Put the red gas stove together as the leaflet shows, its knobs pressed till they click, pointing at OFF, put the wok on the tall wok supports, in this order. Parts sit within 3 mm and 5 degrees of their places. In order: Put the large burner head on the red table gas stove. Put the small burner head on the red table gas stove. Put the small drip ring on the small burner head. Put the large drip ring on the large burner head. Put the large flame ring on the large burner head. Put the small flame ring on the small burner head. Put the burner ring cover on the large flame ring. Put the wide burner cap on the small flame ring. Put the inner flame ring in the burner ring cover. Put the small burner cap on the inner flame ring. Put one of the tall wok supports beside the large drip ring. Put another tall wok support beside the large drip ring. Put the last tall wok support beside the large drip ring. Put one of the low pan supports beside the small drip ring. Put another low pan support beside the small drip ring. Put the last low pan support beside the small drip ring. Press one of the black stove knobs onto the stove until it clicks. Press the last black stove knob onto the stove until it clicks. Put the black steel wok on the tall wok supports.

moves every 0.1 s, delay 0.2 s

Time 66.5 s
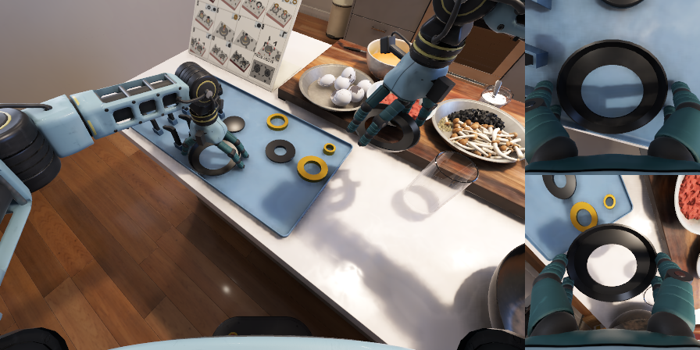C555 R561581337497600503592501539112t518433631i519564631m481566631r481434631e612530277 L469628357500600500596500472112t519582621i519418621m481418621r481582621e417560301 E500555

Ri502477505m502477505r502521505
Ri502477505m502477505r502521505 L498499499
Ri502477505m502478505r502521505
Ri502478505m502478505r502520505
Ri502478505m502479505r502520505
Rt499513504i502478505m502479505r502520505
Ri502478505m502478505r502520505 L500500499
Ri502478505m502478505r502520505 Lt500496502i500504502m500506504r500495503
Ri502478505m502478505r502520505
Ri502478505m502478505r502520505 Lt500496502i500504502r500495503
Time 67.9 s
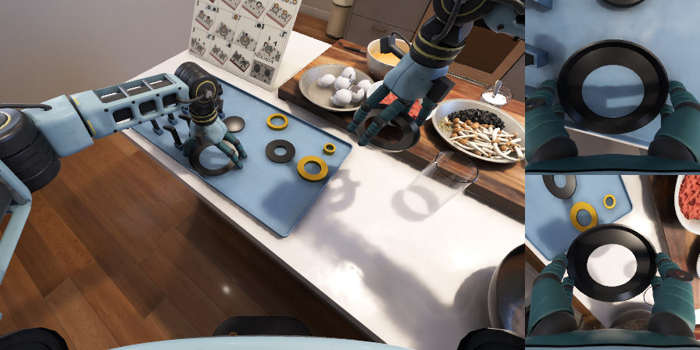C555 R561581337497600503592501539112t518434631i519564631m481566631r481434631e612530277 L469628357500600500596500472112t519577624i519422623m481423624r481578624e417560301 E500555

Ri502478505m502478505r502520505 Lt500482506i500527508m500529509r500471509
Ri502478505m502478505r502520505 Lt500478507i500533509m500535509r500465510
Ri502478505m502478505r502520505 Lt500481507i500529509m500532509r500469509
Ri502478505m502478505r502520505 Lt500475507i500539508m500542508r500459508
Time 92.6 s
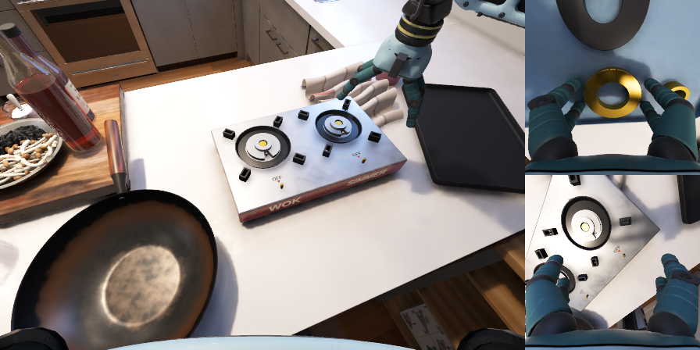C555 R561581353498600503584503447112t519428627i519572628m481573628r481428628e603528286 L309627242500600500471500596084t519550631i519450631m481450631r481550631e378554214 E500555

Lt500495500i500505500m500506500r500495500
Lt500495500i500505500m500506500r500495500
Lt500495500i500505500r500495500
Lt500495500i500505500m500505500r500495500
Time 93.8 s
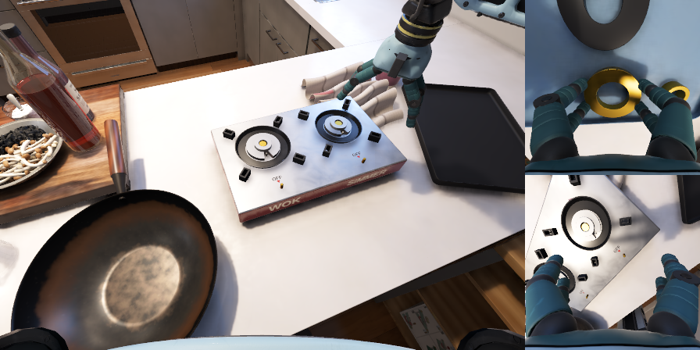C555 R561581353498600503584503447112t519428627i519572628m481573628r481428628e603528286 L309627242500600500471500596064t518540631i519460631m481460631r481540631e378554214 E500555

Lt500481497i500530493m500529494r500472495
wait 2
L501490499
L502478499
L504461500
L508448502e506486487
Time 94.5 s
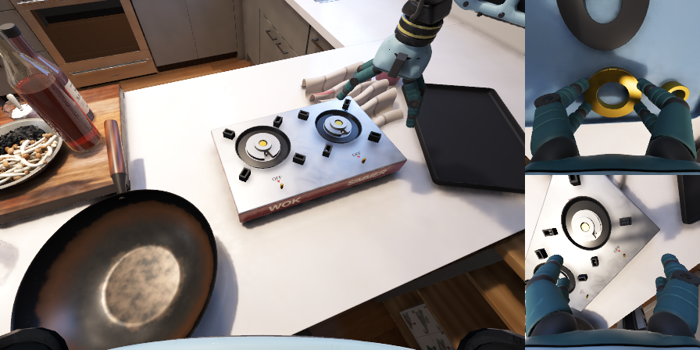C555 R561581353498600503584503447112t519428627i519572628m481573628r481428628e603528286 L309626242500600500471500596059t519538631i519463631m481463631r481539631e378553214 E500555

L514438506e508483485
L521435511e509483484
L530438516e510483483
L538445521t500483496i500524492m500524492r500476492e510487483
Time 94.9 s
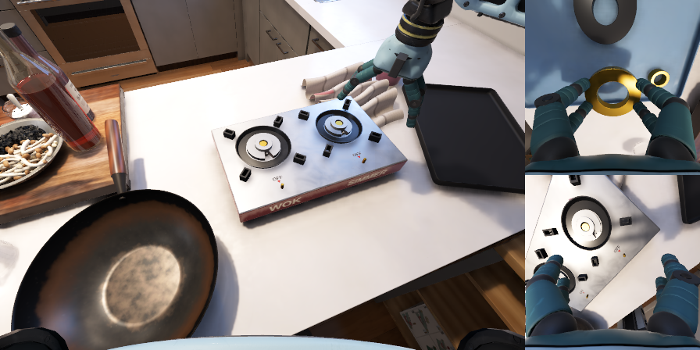C555 R561581353498600503584503447112t519428627i519572628m481573628r481428628e604528286 L311612243500600500471500596059t519538631i519463631m481463631r481539631e380549210 E500555

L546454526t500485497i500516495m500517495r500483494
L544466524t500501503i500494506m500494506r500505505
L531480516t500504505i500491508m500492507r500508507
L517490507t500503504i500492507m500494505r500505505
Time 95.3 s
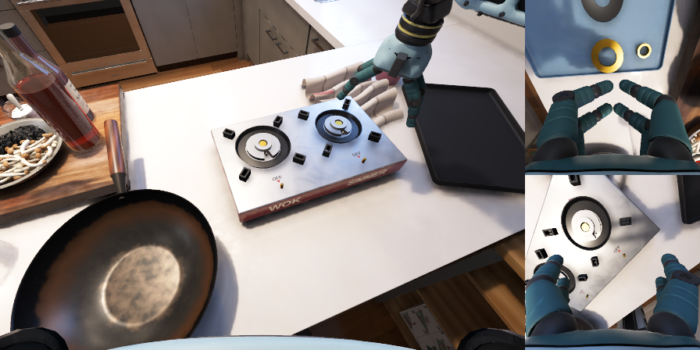C555 R561581353498600503584503447112t519428627i519572628m481573628r481428628e603528286 L321594249499600500471500596001t518513627i519496623m481494624r481507624e383544204 E500555

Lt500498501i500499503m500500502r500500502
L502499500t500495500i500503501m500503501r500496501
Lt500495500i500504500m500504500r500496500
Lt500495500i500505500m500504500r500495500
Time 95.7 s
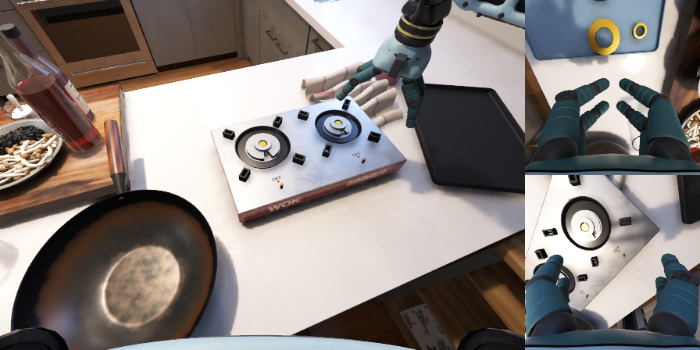C555 R561581353498600503584503447112t519428627i519572628m481573628r481428628e603528286 L329589253500600500471500596010t518515631i519489631m481488631r481513631e385543201 E500555

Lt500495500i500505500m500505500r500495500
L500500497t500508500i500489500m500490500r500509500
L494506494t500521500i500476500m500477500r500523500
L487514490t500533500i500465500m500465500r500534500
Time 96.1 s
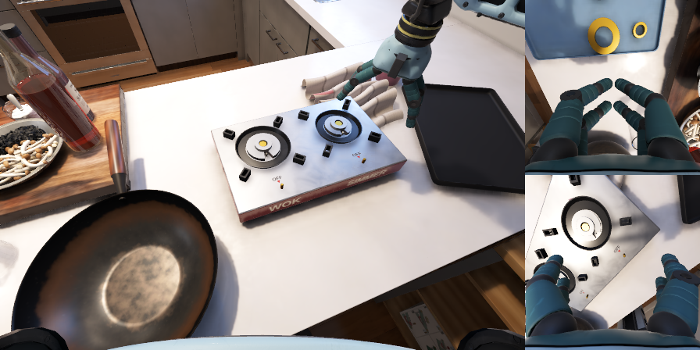C555 R561581353498600503584503447112t519428627i519572628m481573628r481428628e603528286 L329590254500600500471500596000t518509631i519494631m481493631r481508631e385543202 E500555

L479524485t500532500i500465500m500466500r500534500
L473532481499500499500
L469540479498500495500m500487499r500513499
L469545479498500492500
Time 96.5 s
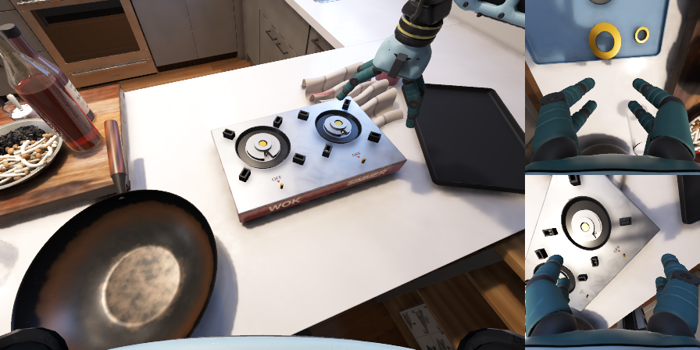C555 R561581353498600503584503447112t519428627i519572628m481573628r481428628e603528286 L324595251501600500471500596069t518544632i519459632m481459632r481541632e383544203 E500555

L473547482497500491500
L479544485497500492500
L486536490
L493526493498500497500
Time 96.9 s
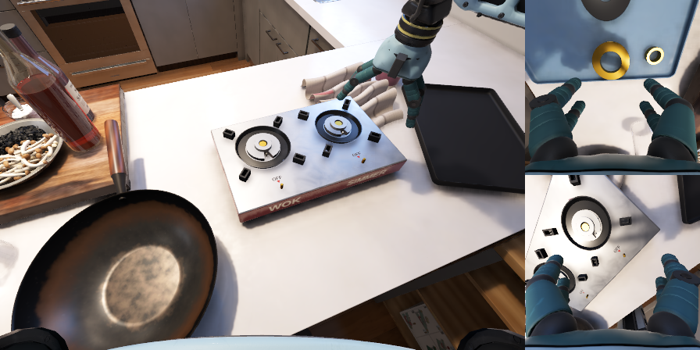C555 R561581353498600503584503447112t519428627i519572628m481573628r481428628e603528287 L316607245509600498471504596083t518550631i519450632m481451631r481550631e379547211 E500555

L497514496
hold
hold
L500500499500500501500
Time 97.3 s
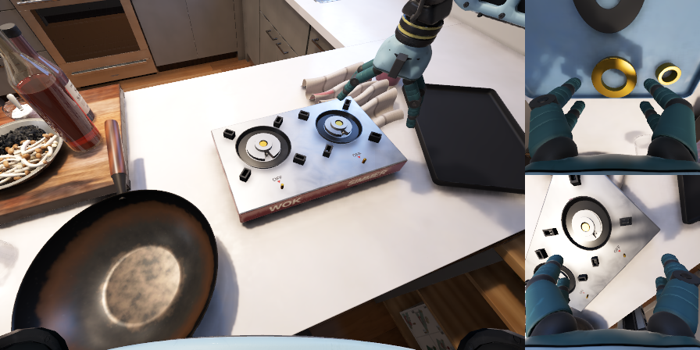C555 R561581353498600503584503447112t519428627i519572628m481573628r481428628e603528286 L313617243515599496472508596084t518550631i519450632m481450631r481550631e376551220 E500555

hold
hold
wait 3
L502504499501500503500e503502490
L502508498502500507500e506502480
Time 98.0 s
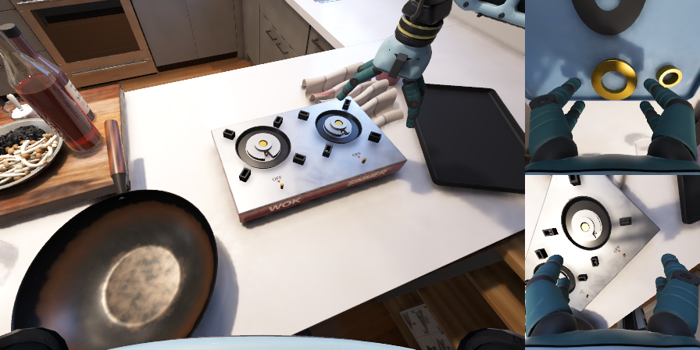C555 R561581353498600503584503447112t519428627i519572628m481573628r481428628e603528286 L312618243514599496472508596084t518550631i519450632m481450631r481550631e376551220 E500555

Re500501500 L502514498503500511500e510503472
L503517498504500513500
L503518499504500510500
L502518499
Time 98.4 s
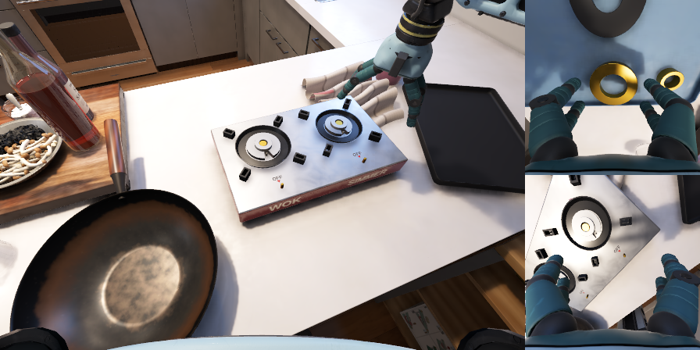C555 R561581353498600503584503447112t519428627i519572628m481573628r481428628e603528286 L312620243506600497471504596084t518550631i519450632m481450631r481550631e378551215 E500555

L501514500
L501511499
L501506499
hold
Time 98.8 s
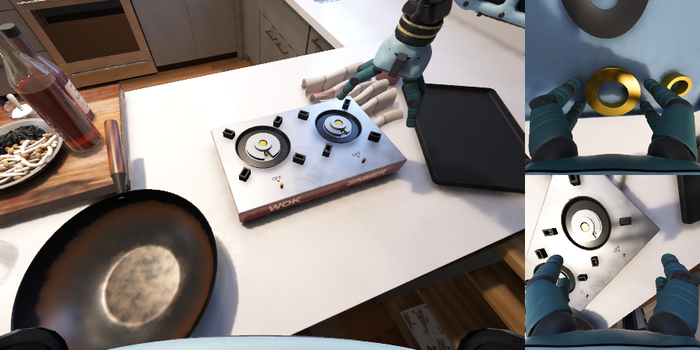C555 R561581353498600503584503447112t519428627i519572628m481573628r481428628e603528287 L312626243500600500471500596084t518550631i519450632m481450631r481550631e379552211 E500555

hold
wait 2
Lt500496500i500504500m500506500r500495500
hold
Lr500495500
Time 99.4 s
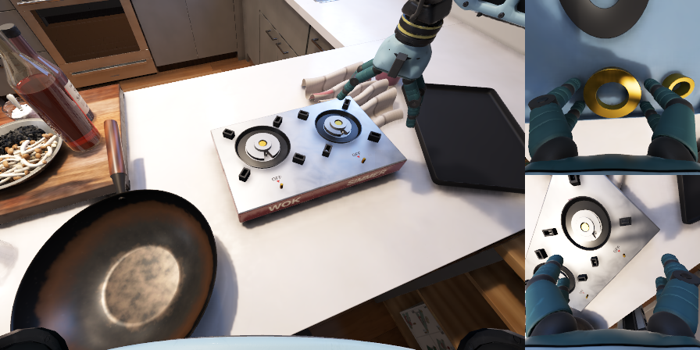C555 R561581353498600503584503447112t519428627i519572628m481573628r481428628e603528286 L312627243499600500471500596084t518550631i519450631m481451631r481550631e379552211 E500555

Lt500495500i500505500m500506500r500494500
Lt500495500i500505500m500506500r500494500
Lt500495500i500505500m500506500r500494500
Lt500495500i500506500m500507500r500494500
Lt500495500r500494500
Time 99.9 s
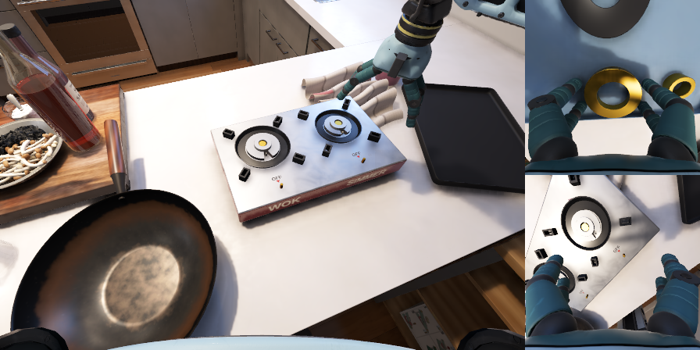C555 R561581353498600503584503447112t519428627i519572628m481573628r481428628e603528287 L312627243499600500471500596078t518546631i519452631m481454630r481545631e379552211 E500555

Lt500494500i500506500m500507501r500494500
Li500501500m500502501r500494500
Lt500494501r500494501
Lt500500501r500494501
Lm500501500
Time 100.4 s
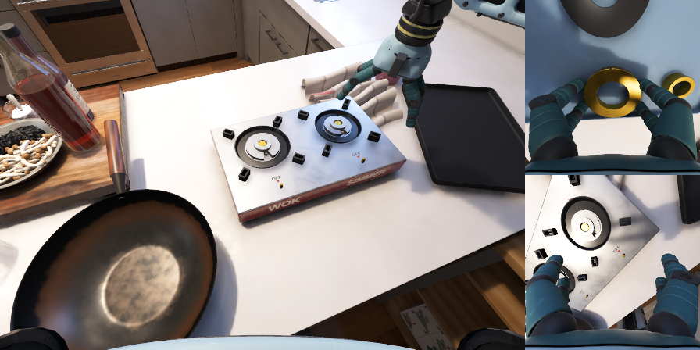C555 R561581353498600503584503447112t519428627i519572628m481573628r481428628e603528287 L312627243499600500471500596070t518541631i519455631m481456631r481541631e379552211 E500555

Lr500495500
Lt500497500i500506501m500506501
Lt500490499i500517500m500517500r500484498
Lt500483497i500528497m500527497r500474495
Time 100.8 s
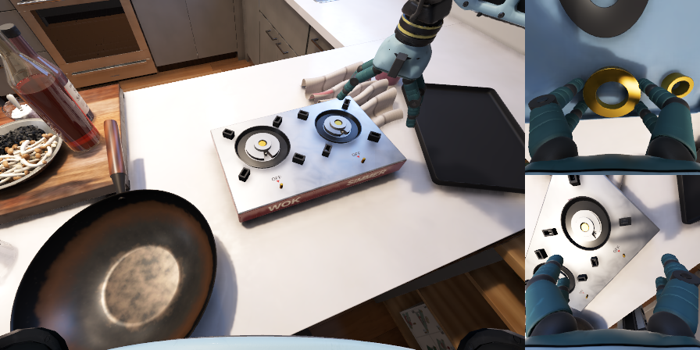C555 R561581353498600503584503447112t519428627i519572628m481573628r481428628e603528287 L312627243499600501471499596070t518541632i519455631m481455631r481540631e379552211 E500555

Lt500482497i500530496m500530496r500473494
Li500529495
hold
hold
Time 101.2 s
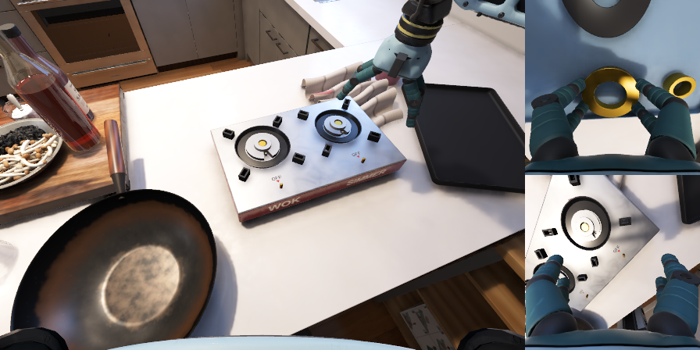C555 R561581353498600503584503447112t519428627i519572628m481573628r481428628e603528287 L312627243500600500471500596062t519536631i519458631m481458631r481535631e379552211 E500555

L500492500
L501480501
L503463501
L507448502e506487488
L514438505
L520435509
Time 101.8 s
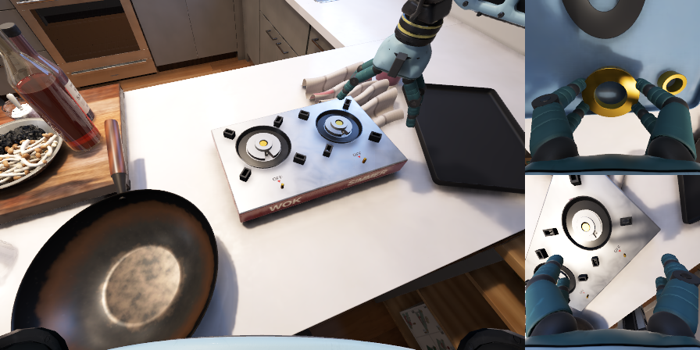C555 R561581353498600503584503447112t519428627i519572628m481573628r481428628e604528286 L313620243500600500471500596062t519537631i519459631m481459631r481535631e381549208 E500555

L529438515
L536443521
L545452526e510488486
L552460529
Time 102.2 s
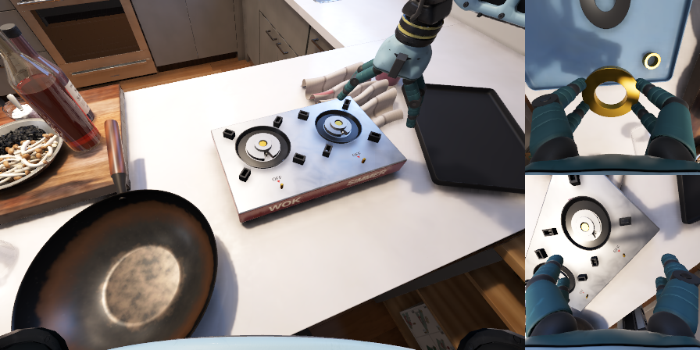C555 R561581353498600503584503447112t519428627i519572628m481573628r481428628e603528287 L317603246499600501471499596062t519537631i519459631m481459631r481535631e383545204 E500555

L557469531
L560476533
L562484535e503498496
L563490536
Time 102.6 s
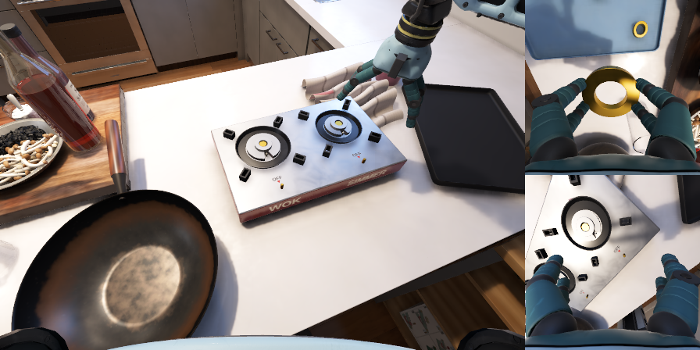C555 R561581353498600503584503447112t519428627i519572628m481573628r481428628e603528286 L332590255498600500471499596062t519537631i519459631m481459631r481535631e386541200 E500555

L564494536
L564496536
L564498536e492501511
L564499536e488503518
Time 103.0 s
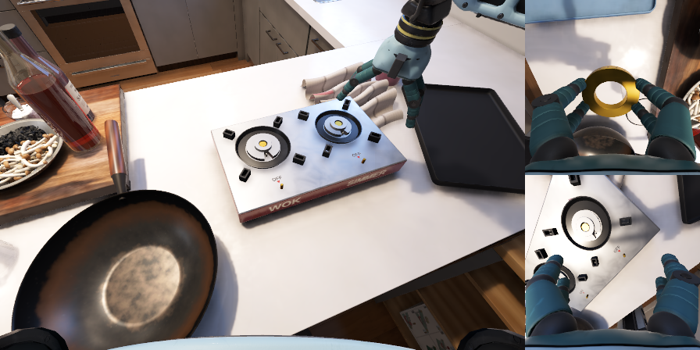C555 R561581353498600503584503447112t519428627i519572628m481573628r481428628e603528286 L354586268498600500471499596062t519537631i519459631m481459631r481535631e387540199 E500555

L564499536
L564499536
L564499536
L565500536500500498500
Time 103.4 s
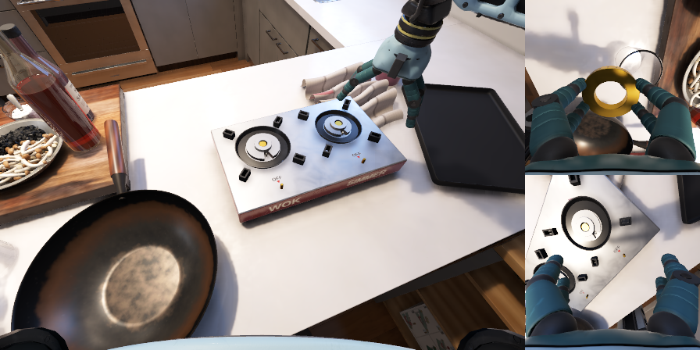C555 R561581353498600503584503447112t519428627i519572628m481573628r481428628e603528286 L371585278498600500471499596062t519537631i519459631m481459631r481535631e384540203 E500555

L565499536
L564500536
L564499536
L564499536
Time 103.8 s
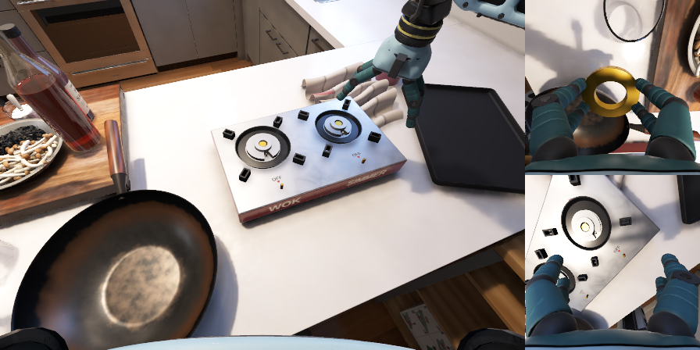C555 R561581353498600503584503447112t519428627i519572628m481573628r481428628e603528286 L391585290499600500471500596062t519537631i519459631m481459631r481535631e378541215 E500555

L565499537
L565499537
L565499536
L564499536e518522582
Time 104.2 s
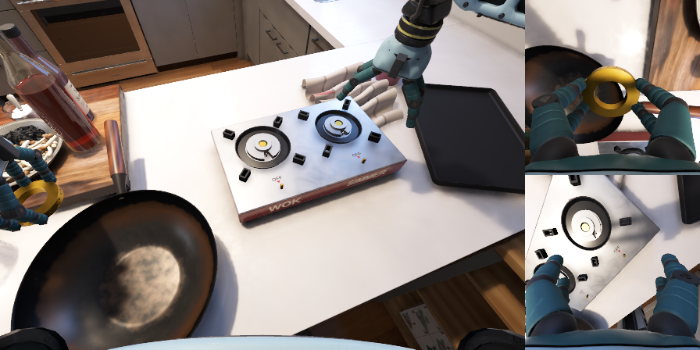C555 R561581353498600503584503447112t519428627i519572628m481573628r481428628e603528286 L411585301499600500471500596062t519537631i519459631m481459631r481535631e374546236 E500555

L564499535
L564499535e532510573
L564499535e538499568
L563499535e541490561
